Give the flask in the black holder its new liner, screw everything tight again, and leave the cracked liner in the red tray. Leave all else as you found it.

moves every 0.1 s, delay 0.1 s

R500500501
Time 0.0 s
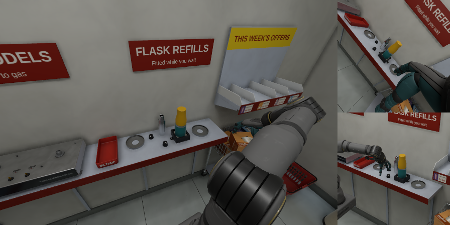C533 R580593347500600500456500590081t513490603i518589604m503590605e533552277

B503498499
B511492496
B522483493
B533474490
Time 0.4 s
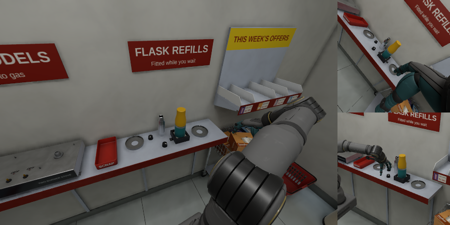C532 R580593347500600500456500590081t513490603i518589604m503590605e533552277

B542467487
B549462484
B552459483
B552458483
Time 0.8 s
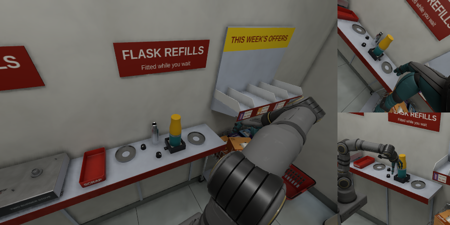C533 R580593347500600500456500590081t513490603i518589604m503590605e532552274

B550460484
B545464485
B538470488
R499499499 B528478491
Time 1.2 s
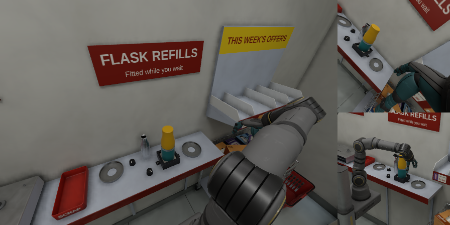C533 R580593347500600500456500590081t513490603i518589604m503590605e532552274

B517487495
hold
hold
hold
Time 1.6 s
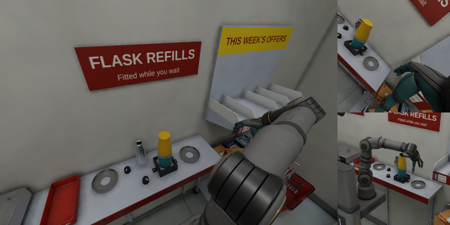C533 R580593347500600500456500590081t513490603i518589604m503590605e533552277

hold
hold
R486500504500508500500t500504501i500496501m500496500
R469500507500517500500m500495500
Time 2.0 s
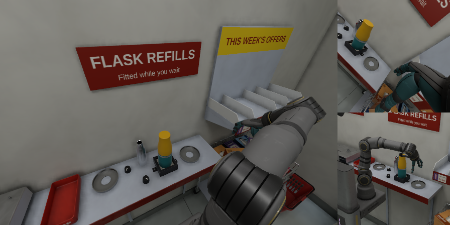C533 R580593347500600500456500590081t513490603i518589604m503590605e533552277

R446501511500530500500t500504501i500495501m500495500
R428501515500540500500t500504501m500499500
R417502517500546500500t500509501i500495501m500499500
R412501518500550500500t500501500i500500499m500499500
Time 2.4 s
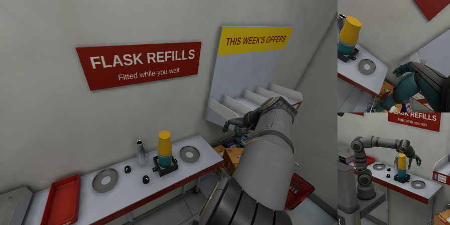C533 R565594350500600499484501599077t513495605i518583606m503585605e527552265

R410501519501551500500i500501500e456511475
R409502519501552500500
R409503520501552500500i500501500
R410504520501551500500
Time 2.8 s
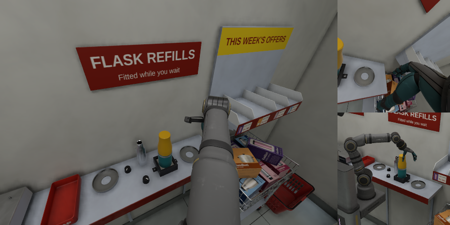C533 R538594355500600499536501593076t513496605i518584606m503584605e515555255

R417503519501547500500e476501533
R425503517501543500500e489497541
R433502514501538500500e490499544
R442501512502532501500e485502542
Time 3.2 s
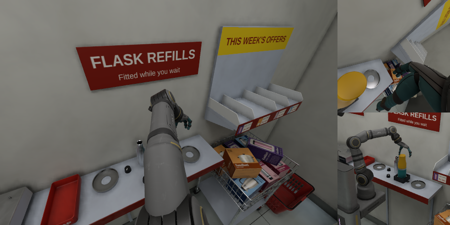C533 R517595360501600499573500569076t513495605i518583605m503584605e506555263

R453500509501526501500e477508536
R467501507501518501500e478509525
R481502505500511501500
R491502503
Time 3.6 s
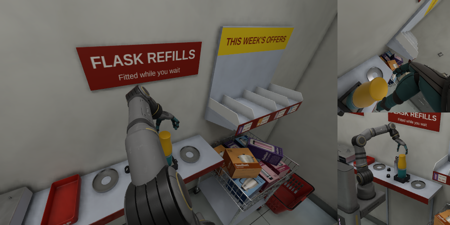C533 R500595363501600500591499542076t513495605i518583605m503584605e501557274

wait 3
R500500501
hold
hold
R500502501500501500500
R501512502500503500500t500503500i500497500
